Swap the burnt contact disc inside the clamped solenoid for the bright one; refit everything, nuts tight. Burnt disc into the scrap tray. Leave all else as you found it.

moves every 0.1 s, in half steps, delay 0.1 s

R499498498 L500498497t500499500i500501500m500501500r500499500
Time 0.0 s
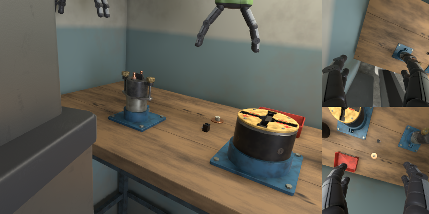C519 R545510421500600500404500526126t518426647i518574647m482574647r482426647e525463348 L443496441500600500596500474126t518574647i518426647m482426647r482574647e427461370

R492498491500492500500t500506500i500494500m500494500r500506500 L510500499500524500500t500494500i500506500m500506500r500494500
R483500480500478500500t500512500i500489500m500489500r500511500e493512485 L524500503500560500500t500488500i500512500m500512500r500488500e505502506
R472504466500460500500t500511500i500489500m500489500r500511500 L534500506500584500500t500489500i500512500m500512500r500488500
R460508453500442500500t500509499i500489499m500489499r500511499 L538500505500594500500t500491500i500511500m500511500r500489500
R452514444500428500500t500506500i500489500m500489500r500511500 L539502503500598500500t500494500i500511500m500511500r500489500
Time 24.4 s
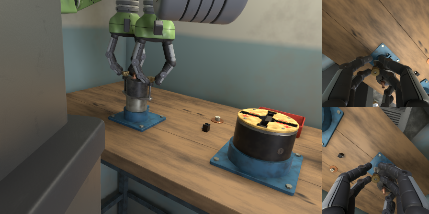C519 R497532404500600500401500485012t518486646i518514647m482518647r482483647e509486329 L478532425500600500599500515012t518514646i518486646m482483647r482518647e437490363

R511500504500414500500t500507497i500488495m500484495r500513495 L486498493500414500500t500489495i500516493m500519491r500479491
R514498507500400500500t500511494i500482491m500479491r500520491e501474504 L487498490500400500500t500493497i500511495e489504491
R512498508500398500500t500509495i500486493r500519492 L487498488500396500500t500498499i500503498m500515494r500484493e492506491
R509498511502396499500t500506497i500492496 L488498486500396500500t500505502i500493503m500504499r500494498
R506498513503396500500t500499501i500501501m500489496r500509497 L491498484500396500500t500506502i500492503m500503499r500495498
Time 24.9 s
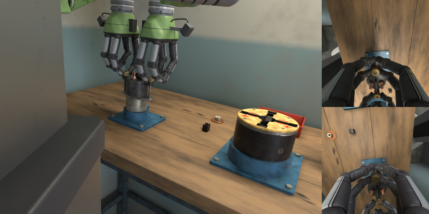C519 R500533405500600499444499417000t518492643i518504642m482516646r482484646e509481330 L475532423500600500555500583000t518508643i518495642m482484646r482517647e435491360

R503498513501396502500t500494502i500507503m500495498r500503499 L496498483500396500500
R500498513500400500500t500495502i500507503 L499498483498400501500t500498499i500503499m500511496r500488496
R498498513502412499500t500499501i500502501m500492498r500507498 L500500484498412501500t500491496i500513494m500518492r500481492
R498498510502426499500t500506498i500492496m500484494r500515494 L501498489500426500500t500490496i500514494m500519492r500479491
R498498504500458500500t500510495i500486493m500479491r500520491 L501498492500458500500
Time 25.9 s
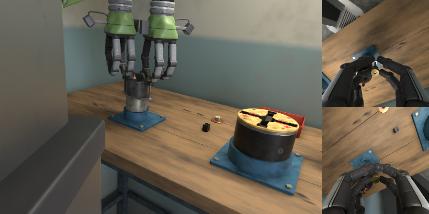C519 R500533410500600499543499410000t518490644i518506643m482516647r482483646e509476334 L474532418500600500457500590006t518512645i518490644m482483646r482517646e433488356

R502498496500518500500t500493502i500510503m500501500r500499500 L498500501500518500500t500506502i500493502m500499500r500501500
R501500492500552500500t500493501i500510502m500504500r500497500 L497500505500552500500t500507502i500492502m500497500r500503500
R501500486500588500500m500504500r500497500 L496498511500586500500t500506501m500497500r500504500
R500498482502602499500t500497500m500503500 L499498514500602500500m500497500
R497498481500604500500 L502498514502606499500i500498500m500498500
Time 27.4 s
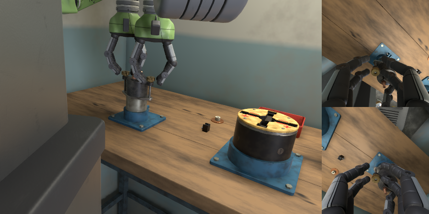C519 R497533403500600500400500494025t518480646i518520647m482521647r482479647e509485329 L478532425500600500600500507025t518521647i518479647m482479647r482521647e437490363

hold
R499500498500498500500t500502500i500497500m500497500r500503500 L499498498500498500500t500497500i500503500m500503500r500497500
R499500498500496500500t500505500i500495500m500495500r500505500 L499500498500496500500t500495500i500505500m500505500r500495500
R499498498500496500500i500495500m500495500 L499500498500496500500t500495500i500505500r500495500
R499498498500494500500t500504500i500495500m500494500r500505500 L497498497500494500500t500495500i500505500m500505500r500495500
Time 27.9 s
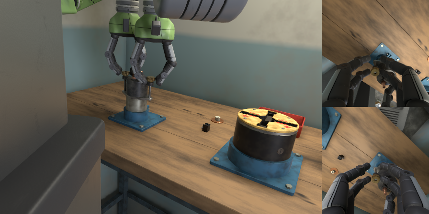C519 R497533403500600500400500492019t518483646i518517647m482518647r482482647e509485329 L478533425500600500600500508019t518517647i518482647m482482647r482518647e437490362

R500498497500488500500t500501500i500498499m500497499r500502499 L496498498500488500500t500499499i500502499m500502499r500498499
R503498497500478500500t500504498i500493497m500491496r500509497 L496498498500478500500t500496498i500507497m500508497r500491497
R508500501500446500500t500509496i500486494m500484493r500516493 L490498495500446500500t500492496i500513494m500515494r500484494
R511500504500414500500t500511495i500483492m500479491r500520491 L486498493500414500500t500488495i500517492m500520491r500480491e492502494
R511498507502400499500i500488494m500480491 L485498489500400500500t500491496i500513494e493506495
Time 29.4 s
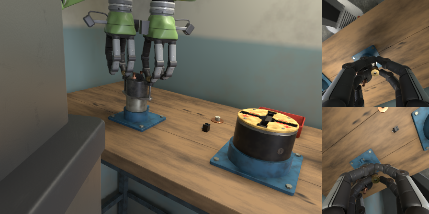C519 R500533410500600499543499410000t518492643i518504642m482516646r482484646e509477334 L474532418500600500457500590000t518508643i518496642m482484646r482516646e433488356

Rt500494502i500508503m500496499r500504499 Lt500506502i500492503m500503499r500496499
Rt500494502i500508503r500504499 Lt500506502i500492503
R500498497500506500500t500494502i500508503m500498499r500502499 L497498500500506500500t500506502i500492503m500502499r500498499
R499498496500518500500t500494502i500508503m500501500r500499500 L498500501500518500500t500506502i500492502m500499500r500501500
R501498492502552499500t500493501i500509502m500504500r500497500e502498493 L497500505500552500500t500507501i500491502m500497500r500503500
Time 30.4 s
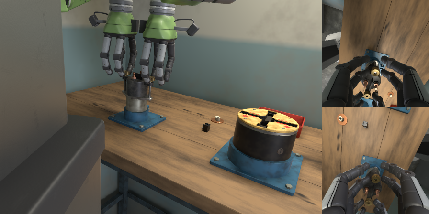C519 R500533406500600500458500409025t518479647i518520647m482521647r482479646e509480330 L474533422500600500543500590025t518520646i518479647m482479646r482521647e434490359

R488500486498604501500 L511498509500604500500r500499500
R487500490500602500500 L512498505500604500500m500501500
R486498493500594500500 L511498504502594499500
R488498495500578500500 L510498502500578497500
R490498495500546500500 L507498499500546500500
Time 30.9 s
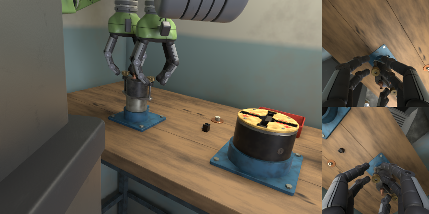C519 R497533404500600501402500480025t518479647i518520647m482521647r482479646e509485329 L477533425500600500598500520025t518520646i518479647m482479646r482520647e437490362

L502498499500516500500
R499500498
hold
Rt500503500i500497500m500497500r500502500 Lt500498500i500503500m500502500r500497500
Rt500505500i500495500m500495500r500505500 L499498498500498500500t500496500i500505500m500504500r500495500
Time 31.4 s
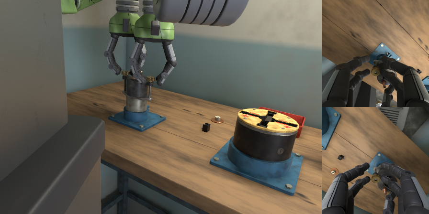C519 R497533404500600501400500493025t518479647i518520647m482521647r482479646e509486329 L478532425500600500600500506025t518520646i518479647m482480646r482520647e437490363

R500498497500498500500t500505500i500495500 L499498498500496500500m500504500
R500498497500496500500t500505500i500495500m500495500r500505500 L499498498500496500500t500496500i500505500m500504500r500499500
R500500497500494500500t500501499i500498499m500498499r500501499 L497500497500494500500t500496500i500504500m500505500r500501499
R500500497500488500500t500504498i500494497m500492497r500506497 L497500497502488499500t500498499i500504498m500505498r500494498
R502498499500478500500t500508497i500488495m500486495r500513495e501488502 L495498497502478499500t500495498i500510496m500511496r500486496e499504498
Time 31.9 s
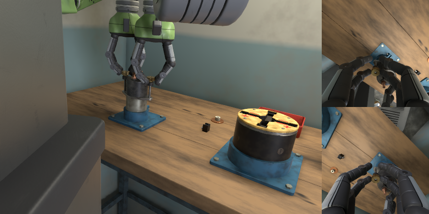C519 R497533403500600501401500489012t518486646i518514646m482518647r482483647e509486329 L478532425500600500599500511012t518514646i518486647m482484647r482519647e437490363

R507498502500446500500t500512495i500483492m500480491r500520492 L490498495500446500500t500491495i500516492m500517492r500480492
R511498504500414500500i500487494 L488498492500414500500t500490496i500515493m500518492r500479491
R512498505500400500500i500492496 L487498490500400500500t500494497i500509496
R512498508502398499500t500499501i500501501m500490497r500510497 L487498488500398500500t500498499i500502499m500514494r500484493
R509498511502396499500t500494502i500507503m500496499r500503499 L490498485500396500500t500505502i500493503m500504498r500494498
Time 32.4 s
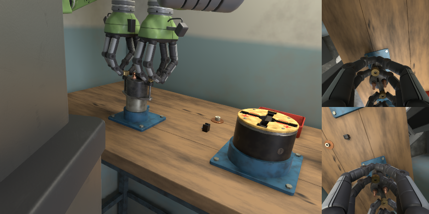C519 R499533405499600500429499429000t518493643i518505642m482516646r482484646e509483329 L475533423500600500571500571000t518508643i518496642m482484646r482516646e435491361

R506498513500396500500i500507503 L491498484498396501500t500506502i500492503m500503499r500495499
R503498513500396500500t500498500i500502501m500493497r500507498 L496498483498396501500t500505502i500493503
R500498513503398500500t500506497i500492496m500485494r500515494 L499500483500398500500t500498499i500503499m500511496r500488496
R498498513503410500500t500510496i500486494m500480492r500520492 L500500484500410500500t500491497i500512495m500518493r500480492e498502491
R496498508500428500500i500489495m500481492e499482511 L500498487500428500500t500490496i500513494m500519492r500480491e502506499
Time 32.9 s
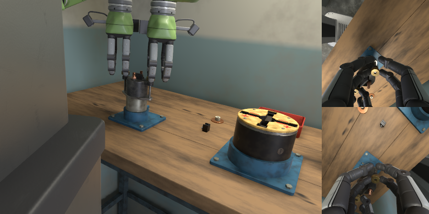C519 R501533409499600500518500402000t518491644i518506643m482516646r482484646e509478332 L474532419500600500482500598005t518512644i518491644m482484646r482517646e433489357

R498498504500458500500t500503499i500496498m500485494r500515494 L501498492500458500500t500494497
Rt500495502i500507503m500496499r500505499 Lt500499499i500503498m500515494r500484493
R499498498t500494502i500508503r500504499 Lt500506502i500493503m500504499r500495498
Rm500496499 Lt500506502i500491503m500503499r500496499
Rt500501500i500501500m500493497r500507497 Lt500505502i500493503
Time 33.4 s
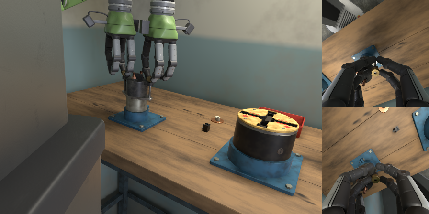C519 R500533410499600500543500410006t518488645i518510644m482517646r482483646e509476333 L474532418500600500457500590001t518511644i518494643m482484646r482517646e433490356

R500500497500506500500t500499500i500501500m500495498r500505498 L497498500500506500500t500504501i500494502m500502499r500497499
R500498494500518500500t500495501i500506501m500500499r500500499 L497500500500518500500t500505502i500493502m500499500r500501500
R502498490500552500500t500491501i500509502m500504500r500496500 L497500505500552500500t500506501i500491502m500497500r500503500
R501500486500586500500t500493501i500509502 L496498511500586500500m500496500r500503500
R499500483500602500500m500504501r500497501 L499498514500602500500r500503500
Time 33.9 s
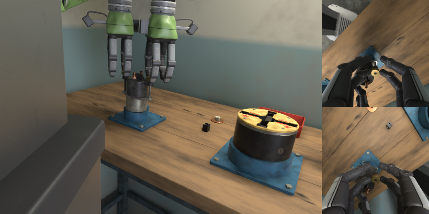C519 R501532409499600500516500401019t518482646i518517646m482519646r482481646e509477333 L474533419500600500484500599021t518519646i518482646m482481646r482519647e433490357

R497498481499604498500m500502501 L502498514500606500500r500501500
R493498482499606498500 L506498513500606500500
R490500485500606500500 L508498512502604499500
R487500488500604500500m500499500 L509498508502604499500
R485498489500602500500 L511498507500604500500
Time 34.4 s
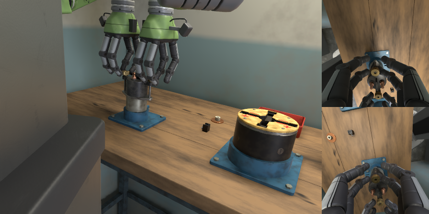C519 R499533405500600500426500433025t518480646i518521647m482522647r482479647e509482329 L475533423500600500574500567025t518521646i518480647m482479646r482521647e435491361

R486498493500594500500 L512498505500594500500
R488500495500578500500e498506501 L510498502502578499500m500501500
R492500496500546500500 L504498499502546499500
L500498497500516500500
L500498497
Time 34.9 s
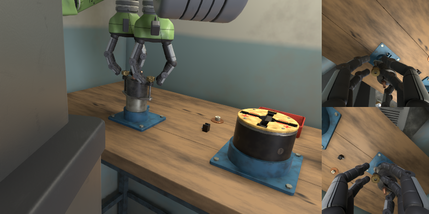C519 R497533404500600501400500494025t518480646i518521647m482521647r482479647e509485328 L478532425500600500600500506025t518521646i518480647m482479646r482521647e437491363

hold
Rt500502501i500497500m500496500r500504500 Lt500498500i500503500m500502500r500497500
Rt500504501i500495500m500494500r500506500 L499500498500498500500t500496500i500505500m500504500r500495500
R500498497500498500500t500505500i500495500r500506500 L499500498500496500500i500506500r500495500
R500498497500496500500t500506500i500495500m500498500r500506500 L499498498500494500500t500496501i500505500m500504501r500495500
R500498497500494500500t500503499i500497499m500495498r500505498 L497498497500494500500t500496501m500500501r500500499
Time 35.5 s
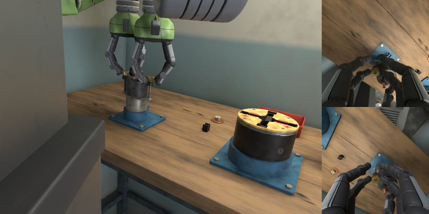C519 R497532403500600500400500492016t518484647i518516647m482518648r482483647e509485329 L478532425500600500600500508017t518517646i518484647m482482646r482518647e437491363

R502500499500488500500t500506497i500492496m500488495r500511495 L496498498500490500500t500498499i500505498m500505498r500494498
R503500497500478500500t500509495i500486493m500481492r500517492 L496498498500478500500t500494497i500511495m500511495r500487495
R507498499500446500500t500510495i500485493m500479491r500519491 L490498495502446499500t500491495i500517492m500518492r500480492
R511498504500412500500m500479491 L486498493502412499500t500491495i500515493m500519492r500479491
R511498507500398500500t500502499i500497499m500483493r500515493 L485498489500398500500t500494497i500509496
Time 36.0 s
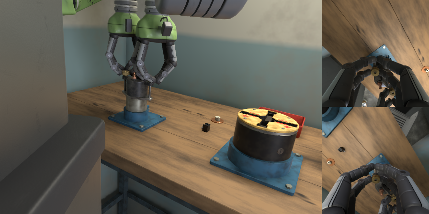C519 R498533404500600500408500461000t518493643i518505642m482517647r482485646e509484328 L477533424500600500592500539000t518509644i518497642m482484646r482516646e437491362

R511498509500396500500t500495502i500507503m500494498r500505498 L487498488498396501500t500501500i500498501m500510496r500489496
R509498511502394499500t500494502i500508503m500495498r500504498 L488498486498394501500t500505502i500492503m500503499r500496499
R506498513502394499500t500495502i500507503r500504499 L491498484500394500500t500506502i500492503
R503498513500394500500t500502499i500497499m500487495r500511496 L494498481500394500500t500502501i500497501m500507498r500492497
R500498513501396502500t500509497i500488495m500480492r500519493 L497498481500396500500t500494498i500508497m500515495r500484494
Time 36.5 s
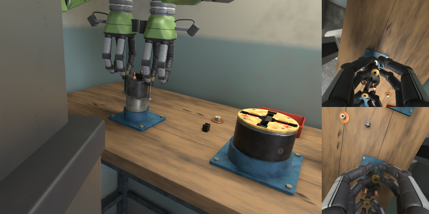C519 R501533407500600499482499402008t518487645i518512645m482517647r482483646e509480331 L474532421500600500517500598007t518514645i518491644m482483646r482517647e434490359

R498498513501408502500t500510496i500486494m500479491r500520491 L500498484500408500500t500490496i500514494m500519492r500479491
R496496508502426499500i500491496r500520492e498480510 L501498486500426500500e499496496
R497498503502456499500t500501499i500497499m500484494r500516494 L501498492498458501500i500508496e502502499
R497498500t500495502i500507503m500494498r500506498 L499498496500486500500t500501501i500498501m500509497r500489496
Rt500493502i500509503m500496499r500505499 Lt500506502i500492503m500503499r500496499
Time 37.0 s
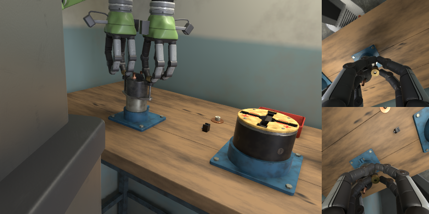C519 R500533410500600500546500411000t518492643i518505642m482516646r482484646e509476333 L475532418500600500454500589000t518509644i518497642m482484646r482516646e433489356

Rt500495502i500507503
Rt500499500i500501500m500492497r500508497 L497498497500502500500i500494502r500495498
R500498497500506500500t500499500i500501500m500495498r500506498 L499498498500506500500t500503501i500495501m500502499r500497499
R500498494500518500500t500496501i500505501m500500499r500500499 L497500500500518500500t500504501i500492501m500499500r500501499
R502498490500554500500t500492502i500509502m500504500r500497500 L497500505500554500500t500506501i500490502m500497500r500503500
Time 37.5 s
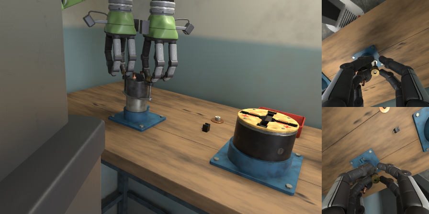C519 R500533410500600500543500410009t518487645i518512645m482517647r482483647e509476334 L475532418500600500457500590011t518515646i518488645m482483646r482517647e433489356

R503498485500588500500m500504500r500496500 L496498511500588500500i500492501m500497500r500504500
R500500482500604500500m500504500 L499498514500604500500
R497500481500606500500m500502500 L502498514500608500500
R493500482500608500500 L504498515500608500500
R490500485500608500500i500501500 L508498512500606500500
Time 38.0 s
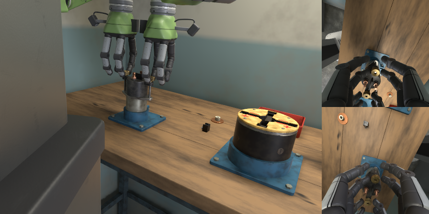C519 R500532406499600500460500409024t518479647i518520647m482521646r482479647e509480330 L474532422500600500541500591025t518521647i518479646m482479646r482521647e434490359

R487498488500606500500 L511498509502606499500
R485498489498604501500r500501500 L511498507502606499500
R485500492498596501500e498506501 L511498504500596500500
R488500495500580500500e497506503 L511498501500580500500e506500508
R492498496500546500500 L506498500500546500500
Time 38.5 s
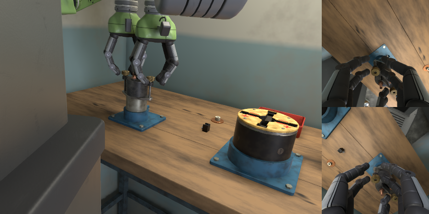C519 R497533404500600500402500480025t518479647i518521647m482521646r482479647e509484328 L478532424500600500598500520025t518521647i518479646m482479646r482521647e437491362

R496498498500516500500 L502498499500516500500
L499498498
hold
Rt500503500i500497500m500498500r500503500 Lt500497500i500502500m500502500r500497500
R500498497500498500500t500506500i500495500m500495500r500505500 L499498498502498499500t500495500i500505500m500505500r500495500
R500498497500496500500r500505500 L499498498502496499500r500495500
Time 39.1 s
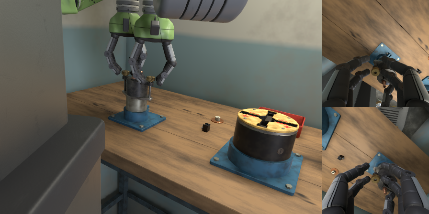C519 R496533404500600501400500494024t518480647i518520647m482521646r482480647e509485329 L478532425500600500600500506025t518520647i518479646m482480646r482521647e437491363

R500498497500496500500t500505500i500495500m500495500r500505500 L497500497500494500500t500495500i500505500m500505500r500494500
R502498499500494500500t500501499i500499499m500499499r500502499 L497500497500494500500t500499500i500501500m500501500r500498499
R502500499500488500500t500504498i500494498m500493498r500507497 L497498497500490500500t500497499i500505498m500506498r500493497
R502500499500478500500t500508496i500488495m500486494r500514494 L495498497500478500500t500493497i500511495m500513495r500486494
R506498500500446500500t500512495i500483493m500480492r500520492 L490500495500444500500t500488494i500517492m500520491r500479491
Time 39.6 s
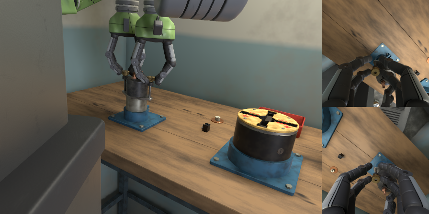C519 R497533403500600500401500488012t518486646i518514646m482518647r482484647e509485328 L478532425500600500599500512014t518515646i518485646m482483647r482518647e437491362

R511498504500412500500r500519492 L486498493500412500500
R511498507500398500500m500481492 L485498489500398500500t500495498i500508497e491500492
R511498509502394499500t500499501i500501501m500490497r500510497 L487498488500396500500t500502501i500498501m500510496r500489496e492504491
R509498511502394499500t500495502i500507503m500496499r500504499 L488498486500396500500t500506503i500492504m500503499r500495499
R505496512500394500500t500495502m500496499 L491498484500394500500i500492503
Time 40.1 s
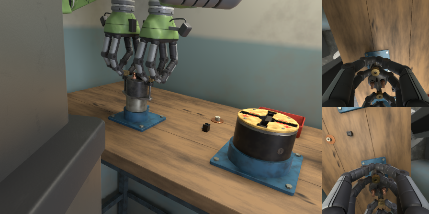C519 R500533405500600500438499422000t518493644i518505643m482517646r482485646e509481329 L475532423500600500563500578000t518508643i518495642m482484646r482516646e435491360

R502498514500394500500t500498500i500502500m500493497r500507497 L496498483500394500500t500502500i500497501m500507497r500492497
R500498513501398502500t500506497i500492496m500485494r500515493 L497498481500396500500t500494497i500508496m500515494r500484493
R496498511501410502500t500510496i500486494m500480492r500520491 L500498484500408500500t500490496i500514494m500520492r500479491
R496498508502426499500i500489495m500481492 L502498487498426501500t500492497m500519492
R497496503502456499500t500503499i500496498m500485494r500516494 L501498492500458500500i500507497
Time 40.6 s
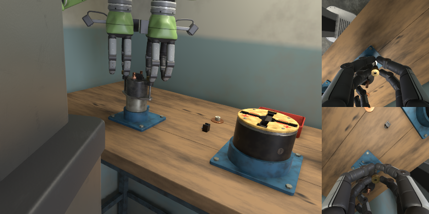C519 R501533409499600499528499404000t518493643i518506642m482516646r482484646e509477333 L474532419500600500472500596000t518508643i518495642m482484646r482516646e433489356

Rt500495502i500507503m500496499r500505499 L499498496500486500500t500502500i500498501m500510496r500490496
R499498498t500494502i500508503m500497499 Lt500506502i500492503m500504499r500496499
Lt500506502i500492503
Rt500500499i500500499m500493498r500508497 Lm500504499
R500498497500506500500t500499500i500501500m500495498r500505498 L499498498500506500500t500503501i500495501m500502499r500497499
